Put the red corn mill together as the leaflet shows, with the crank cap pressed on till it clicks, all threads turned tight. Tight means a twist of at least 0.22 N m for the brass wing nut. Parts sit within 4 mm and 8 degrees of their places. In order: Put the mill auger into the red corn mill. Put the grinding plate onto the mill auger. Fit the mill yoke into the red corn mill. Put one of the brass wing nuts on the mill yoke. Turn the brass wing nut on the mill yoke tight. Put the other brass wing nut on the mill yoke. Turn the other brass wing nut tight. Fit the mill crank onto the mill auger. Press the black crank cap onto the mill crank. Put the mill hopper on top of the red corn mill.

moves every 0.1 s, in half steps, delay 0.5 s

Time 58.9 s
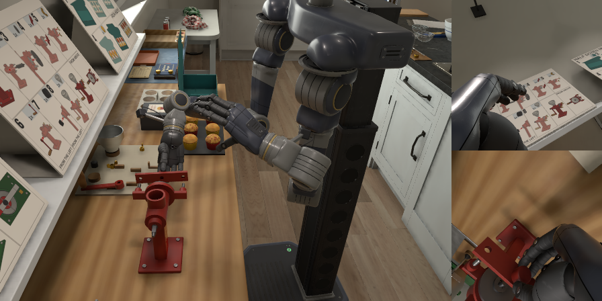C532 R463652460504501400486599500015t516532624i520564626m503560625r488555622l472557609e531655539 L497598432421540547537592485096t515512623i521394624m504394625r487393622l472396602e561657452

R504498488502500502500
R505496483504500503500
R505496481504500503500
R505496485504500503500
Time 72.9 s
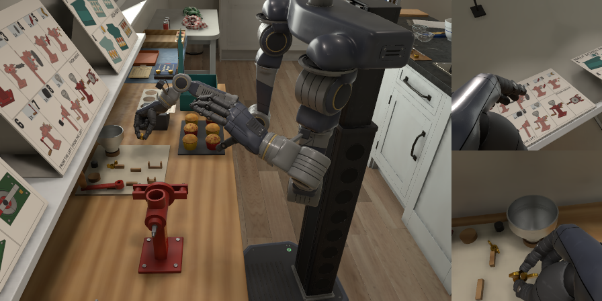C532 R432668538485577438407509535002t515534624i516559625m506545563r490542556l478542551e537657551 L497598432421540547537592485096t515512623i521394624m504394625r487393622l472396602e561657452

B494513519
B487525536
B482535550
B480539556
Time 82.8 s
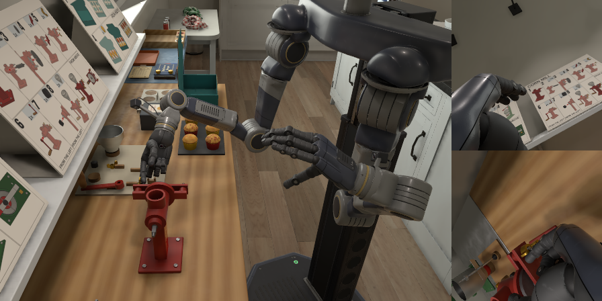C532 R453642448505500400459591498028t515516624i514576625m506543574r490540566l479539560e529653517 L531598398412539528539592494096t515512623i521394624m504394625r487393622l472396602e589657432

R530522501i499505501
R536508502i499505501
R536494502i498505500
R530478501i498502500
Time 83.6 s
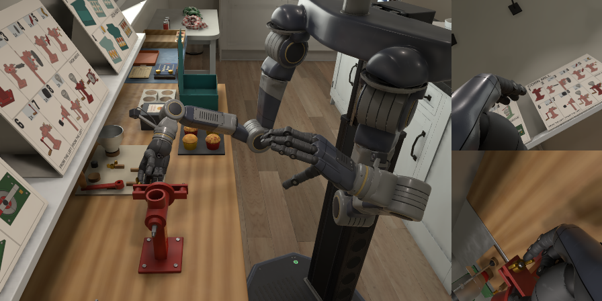C532 R453650448504500400458591498029t515516624i517579626m506543574r490540566l479539560e533655518 L531598398413540528539592494096t515512623i521394624m504394625r487393622l472396602e589657432

R465486500i502492500
R454498498i502494500
R464518498
R476528500
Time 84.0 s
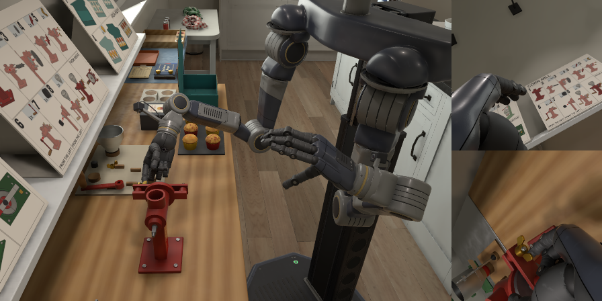C532 R456644448505500400459591498031t515516624i513583625m506543574r490540566l479539560e533654518 L531598398413540528539592494096t515512623i521394624m504394625r487393622l472396602e589657432

R492528499i501504501
R500514500i501505501
Ri500506501
Ri500506500
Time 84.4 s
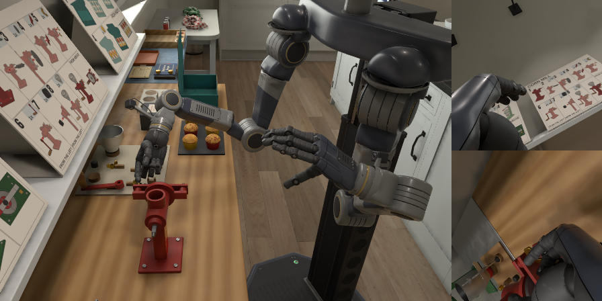C532 R449643448504500400459591498026t515516624i515571625m506543574r490540566l479539560e527653516 L531598398413540528539592493096t515512623i521394624m504394625r487393622l472396602e589657432

Ri499505500
Ri499504500
hold
R508508501i499503500
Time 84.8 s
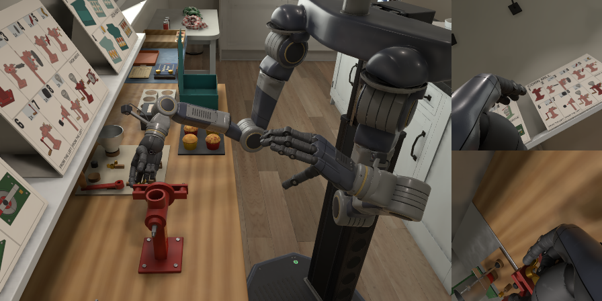C532 R447647448504500400458591498027t515516624i516574625m506543574r490540566l479539560e528653516 L531598398413540528539592494096t515512623i521394624m504394625r487393622l472396602e589657432

R518520501
R528518503i499503500
R536508502i499502500
R536494502i498501500
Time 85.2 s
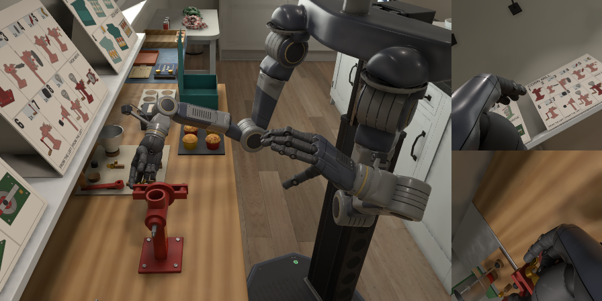C532 R447647448504500400458591498028t515516624i516577626m506543574r490540566l479539560e528653516 L531598398413540528539592494096t515512623i521394624m504394625r487393622l472396602e589657432

R532480501
R520468501
R504462499i500496499
R488466498
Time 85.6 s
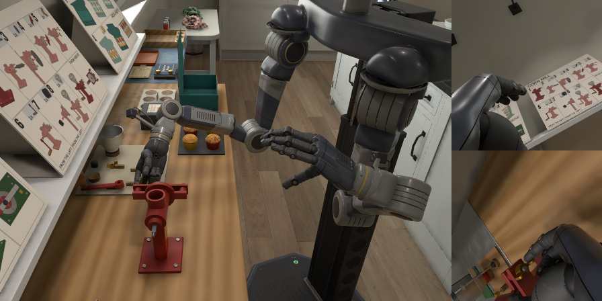C532 R451650448504500400458591498029t515516624i516579626m506543574r490540566l479539560e531654517 L531598398413540528539592494096t515512623i521394624m504394625r487393622l472396602e589657432

R476472500i501493500
R465486500i502494500
R455498501i502495500
R465516500
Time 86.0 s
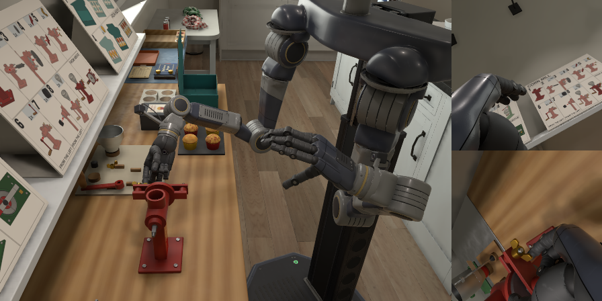C532 R456646448504500400458591498031t515516624i513583626m506543574r490540566l479539560e535655518 L531598398413540528539592494096t515512623i521394624m504394625r487393622l472396602e589657432

R476526498i502501501
R496536497i501504501
R514534498i500505501
R528524501i500505500
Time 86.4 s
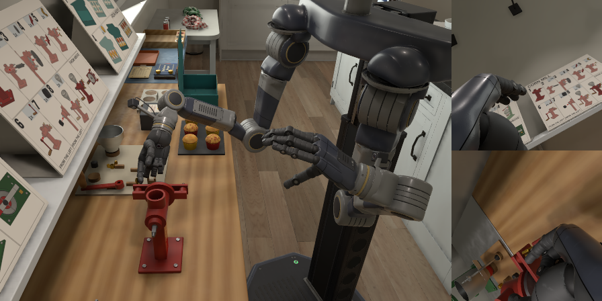C532 R452642448505500400459591498028t515516624i514575625m506543574r490540566l479539560e530653516 L531598398412539528539592494096t515512623i521394624m504394625r487393622l472396602e589657432

R536510502i499506500
R538496502
R534482502i498503500
R520470501
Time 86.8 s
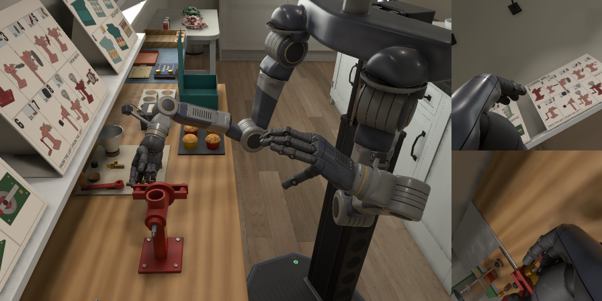C532 R449649447504500400458591498026t515516624i516573625m506543574r490540566l479539560e530653516 L530598398413540528539592494096t515512623i521394624m504394625r487393622l472396602e589657432

R506464501i499497500
R490466500i500495500
R476470500i500493500
R465484500i502492500
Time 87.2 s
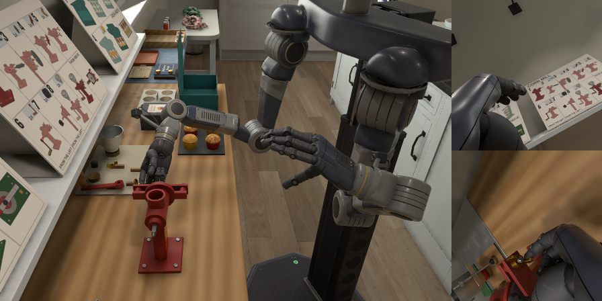C532 R455649448504500400458591498030t515516624i516581625m506543574r490540566l479539560e534655518 L531598398413540528539592494096t515512623i521394624m504394625r487393622l472396602e589657432

R456496499i502494500
R464516498
R474526498i502500500
R494536497i501503500
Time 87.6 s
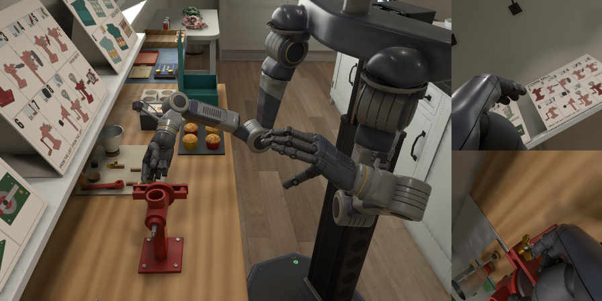C532 R456643448505500400459591498031t515516624i513582625m506543574r490540566l479539560e533655517 L531598398413540528539592494096t515512623i521394624m504394625r487393622l472396602e589657432

R514534500i501505500
R524526502i500506501
R524512502i499506501
R520506501i498506501
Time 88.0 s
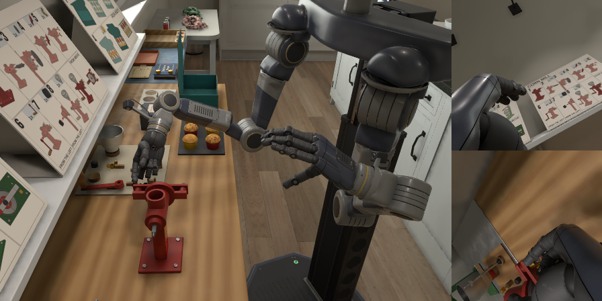C532 R448644447504500400458591498026t515516624i515572625m506543574r490540566l479539560e527653516 L531598398413540528539592493096t515512623i521394624m504394625r487393622l472396602e589657432

R520502501
R522496500
R524490500i498501499
R526486500i497498499
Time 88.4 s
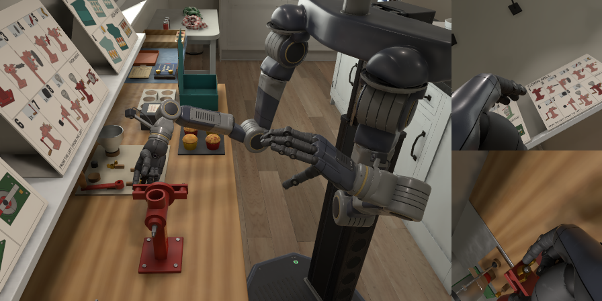C532 R450650447504500400458591498027t515516624i517575625m506543574r490540566l479539560e531654517 L531598398413540528539592494096t515512623i521394624m504394625r487393622l472396602e589657432

R526484500i497495499
R524484500i497491499
R524486500i497487499
R522488500i497482499
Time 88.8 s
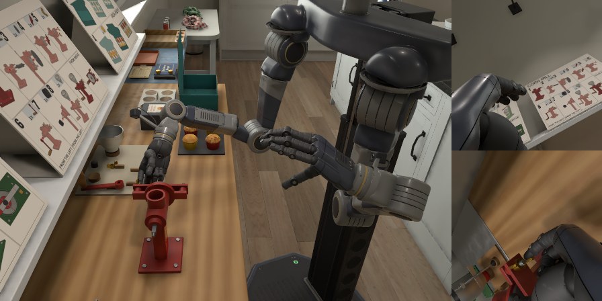C532 R453649448503500400457590498031t515516624i517582626m506543574r490540566l479539560e534655518 L530598398413540528540592494096t515512623i521394624m504394625r487393622l472396602e589657432

Ri497478499
Ri497475499
Ri498472498
Ri498470498
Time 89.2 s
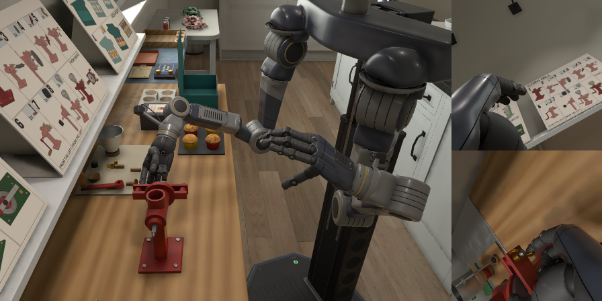C532 R456647448503500400457590498036t515516624i517591625m506543574r490540566l479539560e536655518 L530599398413540528540592494096t515512623i521394624m504394625r487393622l472396602e589657432

Ri498468497
Ri499466496
Ri499465495
R520488499i500464494
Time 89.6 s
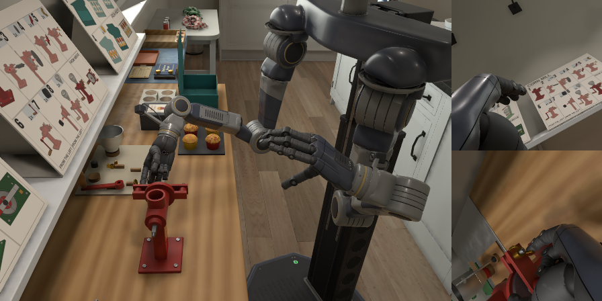C532 R456647448503500400457590499036t515516624i517591625m506543574r490540566l479539560e536655519 L530598398413540528540592494096t515512623i521394624m504394625r487393622l472396602e589657432

R522486500i500463493
Ri501461492
Ri502461492
Ri503461491
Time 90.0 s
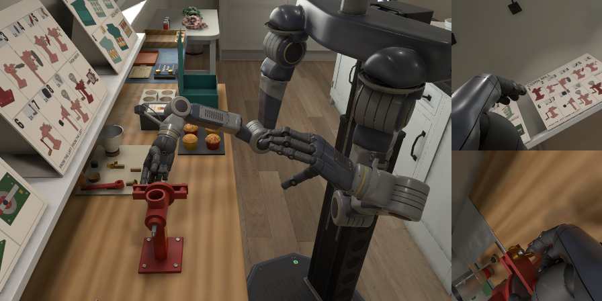C532 R456647448503500400457590499034t515516624i516588626m506543574r490540566l479539560e536655519 L530599398413540528540592494096t515512623i521394624m504394625r487393622l472396602e589657432

Ri503461491
hold
hold
hold
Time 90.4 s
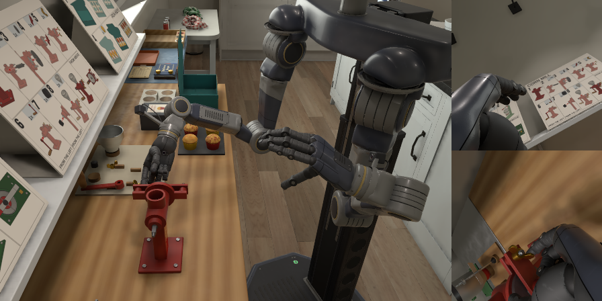C532 R456647448503500400457590499033t515516624i514586626m506543574r490540566l479539560e537655519 L530599398413540528540592494096t515512623i521394624m504394625r487393622l472396602e589657432

R512498498
R504510501
R505506517
R510496538
R508490550i503474492
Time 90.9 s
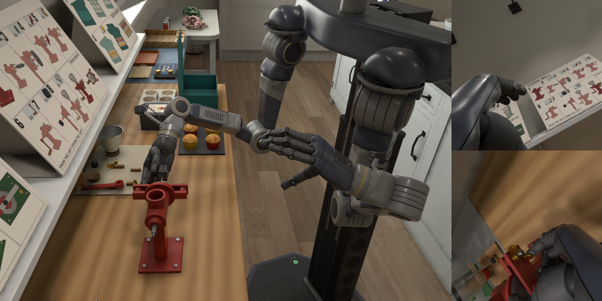C532 R456647448503500400457590499032t515516624i515585626m506543574r490540566l479539560e537655519 L530599398413540528540592494096t515512623i521394624m504394625r487393622l472396602e589657432

R502486549
R497500530i497516505
Ri497526507
Ri498524506
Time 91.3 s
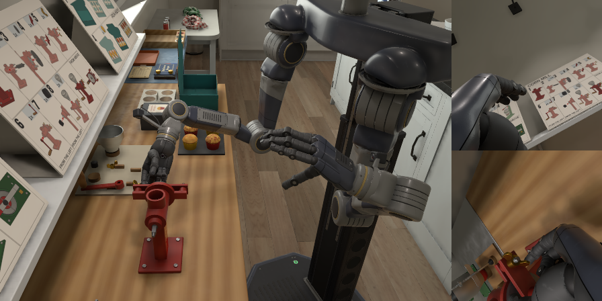C532 R456651451505500400458591498024t515516624i515568624m507543574r490540566l479539560e537656519 L531599398413540528540592494096t515512623i521394624m504394625r487393622l472396602e589657432

hold
Ri500505501
hold
R502498502
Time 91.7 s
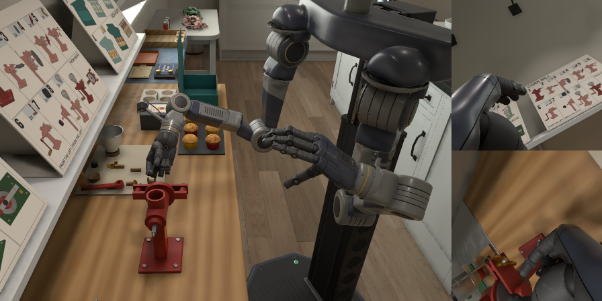C532 R456649458504500400458591498019t515516624i516559622m507543574r490540566l479539560e537656520 L531598398413540528539592494096t515512623i521394624m504394625r487393622l472396602e589657432

R501498504
hold
hold
hold
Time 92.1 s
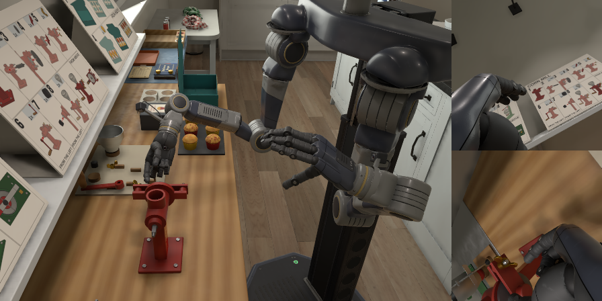C532 R455649457504500400458591498028t515516624i515577625m506543574r490540566l479539560e537656520 L531598398413540528539592494096t515512623i521394624m504394625r487393622l472396602e589657432

R497512518516502503500t500506500i500495500
R490530537532506505500
R485542550545508508500i500494500
R484548558553508509500t500504500i500494500
R484550562555508509500t500503500
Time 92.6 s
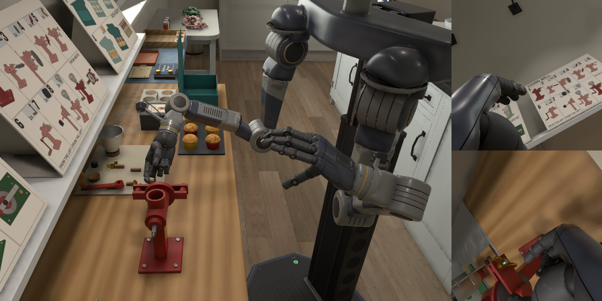C532 R455649458504500400458591498029t515516624i515577626m506543574r490540566l479539560e537656520 L531598398413540528539592494096t515512623i521394624m504394625r487393622l472396602e589657432

R482552562558510508500t500503500
R478550561558510506500t500505499i500493498m500500499l500500499
R474546560558508506500t500502500i500499500m500501500l500499500
R465544563559510502500i500501500
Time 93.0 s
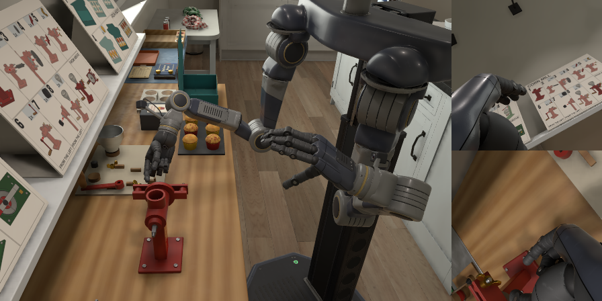C532 R453657466500526403455586523020t515522624i515572626m506543574r490540566l479539560e536655520 L531598398413540528539592494096t515512623i521394624m504394625r487393622l472396602e589657432

R457540566557510499500m500500501
R444532568557510497500t500499500
R432524568557510497500l500501500
R422514566553510499500
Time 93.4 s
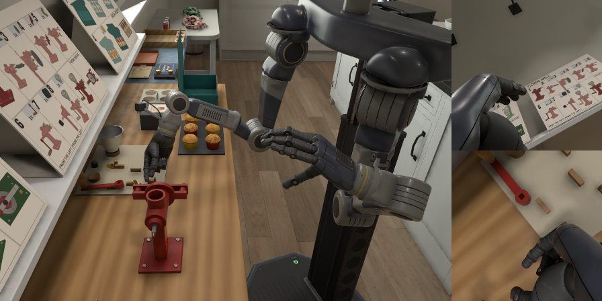C532 R448669479492559420453569555014t515525624i515567625m506543574r490540566l479539559e534655520 L531598398413540528539592494096t515512623i521394624m504394625r487393622l472396602e589657432

R414506563551510498500
R411500560549510498500
R412496556543510499500
R434494542533506499500
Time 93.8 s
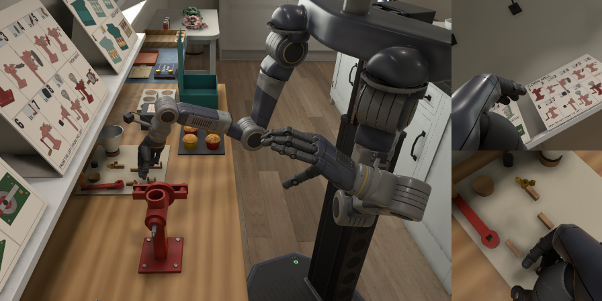C532 R438678494488587452458539582014t515526624i515567625m507543574r490540566l479538560e526653519 L531598398413540528539592494096t515512623i521394624m504394625r487393622l472396602e589657432

R459496526520504499500
R482498513
hold
R504500501502500500500
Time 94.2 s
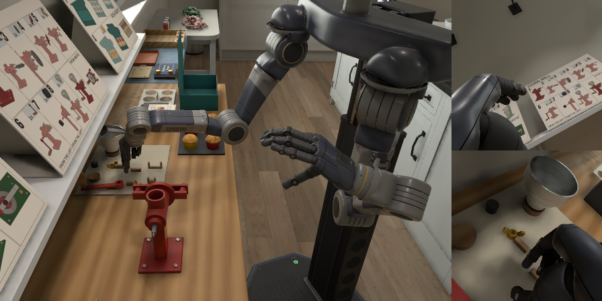C532 R420681510488599489465506593015t515525624i515567625m507543575r490540566l479539560e509644515 L531598398413540528539592494096t515512623i521394624m504394625r487393622l472396602e589657432

hold
hold
hold
hold
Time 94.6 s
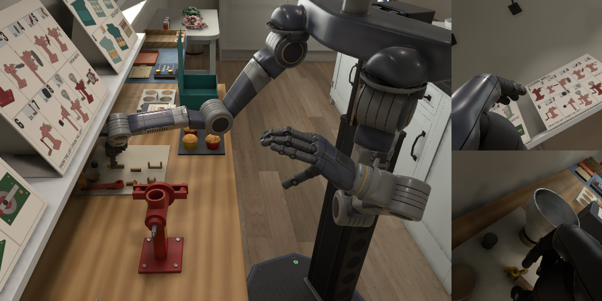C532 R409680517489599506468490594015t515525624i515567625m507543575r490540566l479539560e499635514 L531598398413540528539592494096t515512623i521394624m504394625r487393622l472396602e589657432

R500498500
R500500498
hold
hold
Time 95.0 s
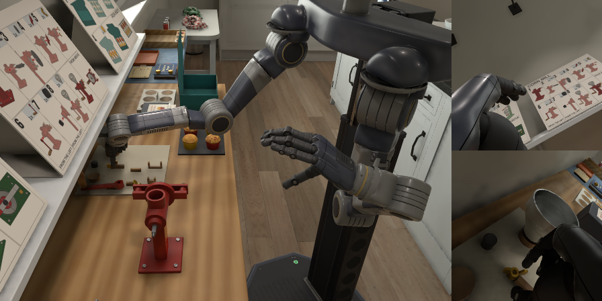C532 R410680517489599507468489594015t515525624i515567625m507543575r490540566l479539560e499635514 L531598398413540528539592494096t515512623i521394624m504394625r487393622l472396602e589657432

hold
R499506508498500502500
R498514514
R495524517
R495528519
R495522515
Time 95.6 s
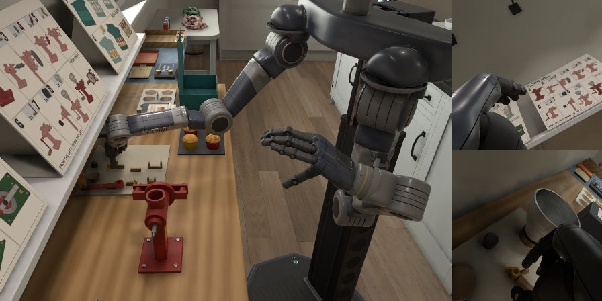C532 R409681516489599507468490594015t515525624i515567625m507543575r490540566l479539560e499635513 L531598398413540528539592494096t515512623i521394624m504394625r487393622l472396602e589657432

R497512508
R499504504
hold
hold
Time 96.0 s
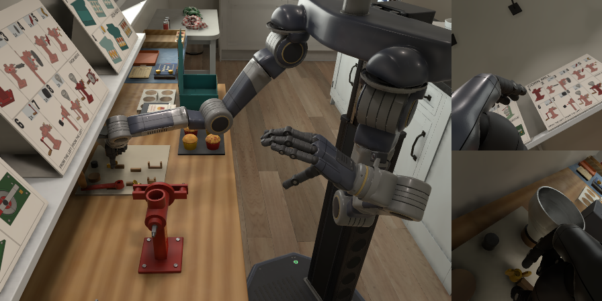C532 R408685519488599506468490594015t515525624i515567625m507543575r490540566l479539560e499635515 L531598398413540528539592494096t515512623i521394624m504394625r487393622l472396602e589657432

hold
R502500500500502500500t500504500i500496500
R502500498
R502500498t500504500i500496500
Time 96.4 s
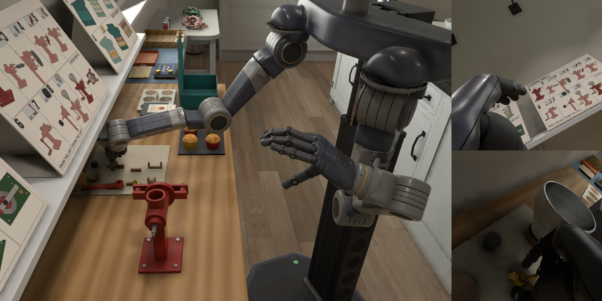C532 R407687521488599506468490594015t515525624i515567625m507543575r490540566l479539560e498635515 L531598398413540528539592494096t515512623i521394624m504394625r487393622l472396602e589657432

Rt500504500i500496500
Ri500496500
Rt499503500i500495500
Rt500504500i501495500
Ri500499500
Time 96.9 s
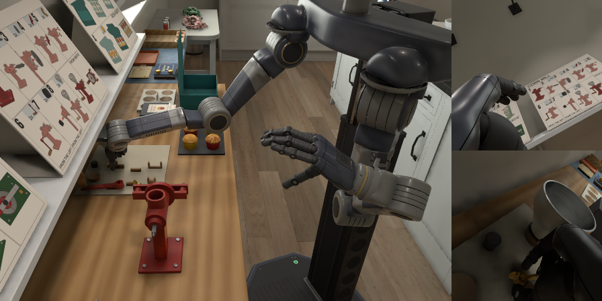C532 R407688521488599506469490595010t515529624i515564625m507543574r490540566l479539560e498634515 L531598398413540528539592494096t515512623i521394624m504394625r487393622l472396602e589657432

Rt500505499i501494498m500500499
Rt501511496i502488495m500500497r500500497l500500498
Rt501516494i503483493l501500497
Rm500500497r500500497
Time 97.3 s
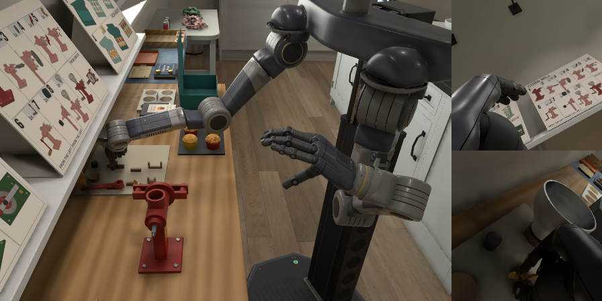C532 R407688521488599506469490595004t515532625i516560626m507543574r490540566l479539560e498634515 L531598398413540528539592494096t515512623i521394624m504394625r487393622l472396602e589657432

R510484491t502516494m500500497r500500497l501501498
R522460475497498504500t502516495m500500497r500500497l501500498
R539452460490492509500m500500497r500500497l500500498e541538511
R557460451481486515500
R565470448475482518500m500500497r500501497l500500498
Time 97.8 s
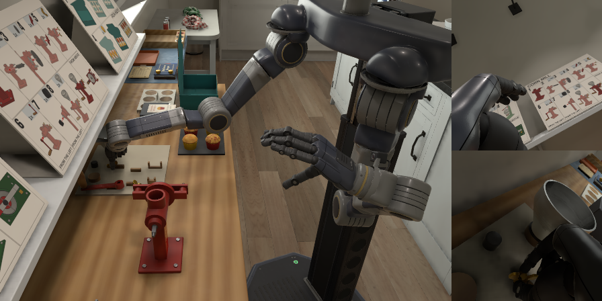C532 R407688521488599506469490595002t515533624i516558625m507543572r490540564l479539558e498634515 L531598398413540528539592494096t515512623i521394624m504394625r487393622l472396602e589657432

R575474442470480523500
R586474433465476529500m500500497l500501498
R595474429462472530500m500500497r499501498l500501498
R595472427460472532500
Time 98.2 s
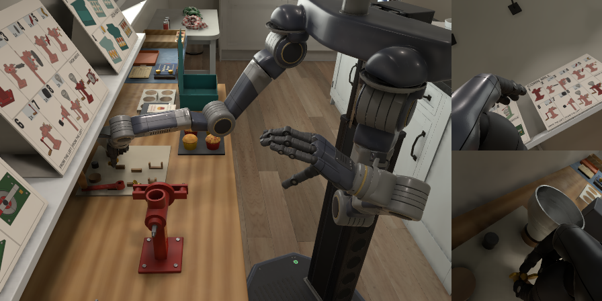C532 R411681516485599503467492594002t515534624i516558625m507544569r490540560l479540555e503639515 L530598398413540528539592494096t515512623i521394624m504394625r487393622l472396602e589657432

R594472424460472532500
R591472426460472532500m500501499r500502499l500501499
R589470430458470532500
R589468430456468533500
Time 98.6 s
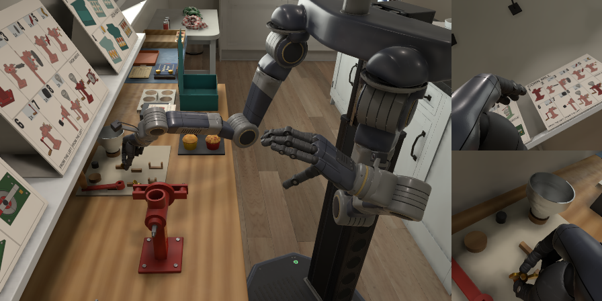C532 R427675502469593478453505588002t515534624i516558625m507544566r491541558l479540553e524652520 L531598398413540528539592494096t515512623i521394624m504394625r487393622l472396602e589657432

R582470437456466533500
R570474445456466531500
R551480464462470524500
R532486479471476517500
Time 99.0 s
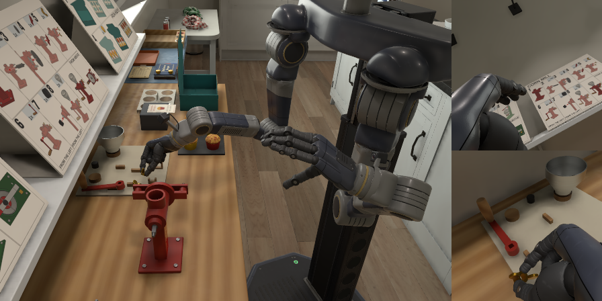C532 R449667482457569442431516570002t515534624i516558625m507544563r490542556l478541551e558656529 L531598398413540528539592494096t515512623i521394624m504394625r487393622l472396602e589657432

R520488487477480514500
R518490487479482515500
R518492487480484513500
R518490489480484511500
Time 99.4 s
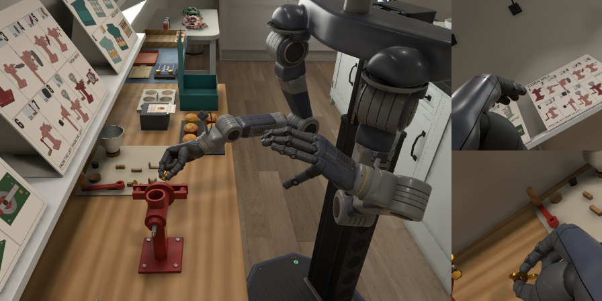C532 R464661469461540417414517548003t515534624i516558625m507545563r490543556l478542551e575652535 L531598398413540528539592494096t515512623i521394624m504394625r487393622l472396602e589657432

R516490487482484511500
R516490487482484511500t503516495i502485495
R516490487480484511500
R517490485482486511500e445488535
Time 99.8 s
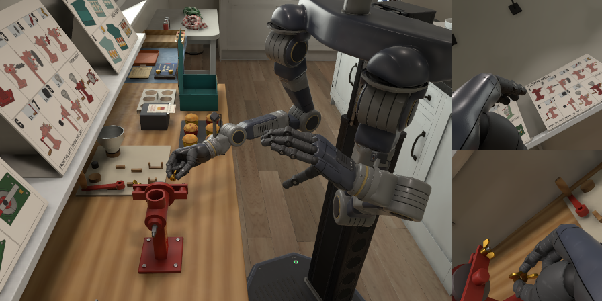C532 R471657464473517405405512529003t515534624i516558625m507545563r490543556l478542551e574649549 L531598398413540528539592494096t515512623i521394624m504394625r487393622l472396602e589657432

R517490485484486510500e456492519
R514492490489490506500
R509496495493494503500i503483494
hold
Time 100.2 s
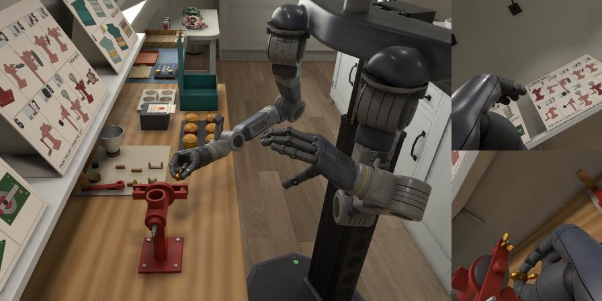C532 R474654461484502401402508516002t516534624i516559625m507545563r490543556l478542551e560646564 L531598398413540528539592494096t515512623i521394624m504394625r487393622l472396602e589657432

hold
R503500494
R504500487502500500500
R505500483
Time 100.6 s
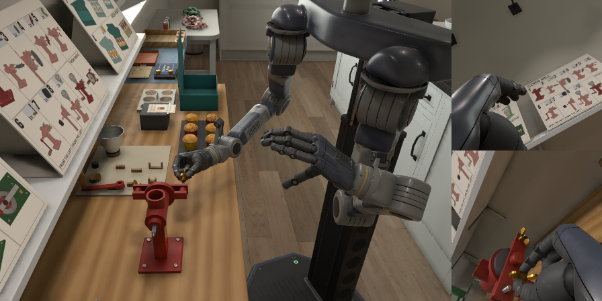C532 R477652459493491401400503507002t516534624i516559625m507545563r490543556l478542551e553644567 L531598398413540528539592494096t515512623i521394624m504394625r487393622l472396602e589657432

R505500481502500500500
R503502484
R502500490
hold
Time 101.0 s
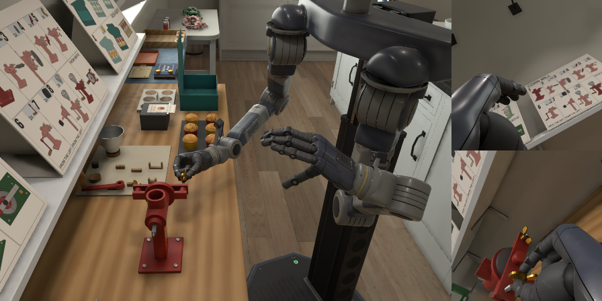C532 R477652458493490401400503506002t516534624i516558626m507545563r490543556l478542551e553644567 L531598398413540528539592494096t515512623i521394624m504394625r487393622l472396602e589657432

hold
hold
hold
hold
